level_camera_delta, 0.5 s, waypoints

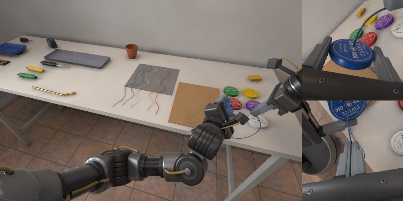R 331 369 340, -30 93 23, 67 3 74, 0. L 274 404 396, 62 14 77, 44 76 -49, 69. Camera 516, 0 69 73, 100 0 0

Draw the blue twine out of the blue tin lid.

R498507507500500500501 L500500500500500500491
